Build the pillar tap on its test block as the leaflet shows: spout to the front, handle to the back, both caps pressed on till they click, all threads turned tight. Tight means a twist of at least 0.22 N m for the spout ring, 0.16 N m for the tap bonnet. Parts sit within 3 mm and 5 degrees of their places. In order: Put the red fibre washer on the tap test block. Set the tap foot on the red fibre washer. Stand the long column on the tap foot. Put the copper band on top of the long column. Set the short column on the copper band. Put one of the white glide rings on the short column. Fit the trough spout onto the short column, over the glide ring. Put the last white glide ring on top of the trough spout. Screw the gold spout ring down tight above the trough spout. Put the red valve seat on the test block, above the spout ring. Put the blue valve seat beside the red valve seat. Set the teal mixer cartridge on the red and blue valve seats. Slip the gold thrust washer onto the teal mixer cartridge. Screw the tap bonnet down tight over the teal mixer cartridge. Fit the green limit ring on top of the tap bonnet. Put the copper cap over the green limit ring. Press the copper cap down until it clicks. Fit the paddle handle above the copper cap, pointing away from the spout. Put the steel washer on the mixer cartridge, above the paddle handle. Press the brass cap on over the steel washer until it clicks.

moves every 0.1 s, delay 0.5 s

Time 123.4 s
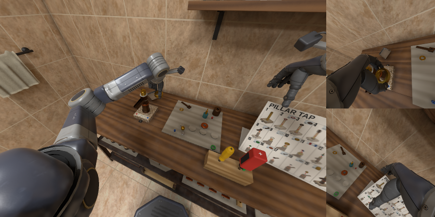C544 R600555328500600500531500595096t515488623i521606624m504606625r487607622l472604602e622556253 L491592379500600500522500403042t515483624i524426625m506425625r490457556l478459551e428568328 E518544

L475500515500487500500
L486508508501492500500
L493510503
hold
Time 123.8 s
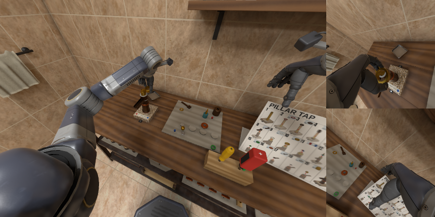C544 R600555328500600500532500595096t515488623i521606624m504606625r487607622l472604602e622556253 L477590390500600500548500412042t515483624i524426625m506425625r490457556l478459551e426566328 E518544

L500500499
hold
hold
hold
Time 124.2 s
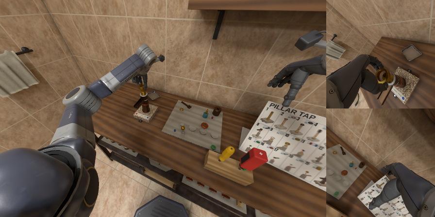C544 R600555328500600500531500595096t515488623i521606624m504606625r487607622l472604602e622556253 L468591396500600500562500422042t515483624i524426625m506425625r490457556l478459551e426564328 E518544

hold
L500499498500499500500
hold
L500499498500500500500
hold
L500499499
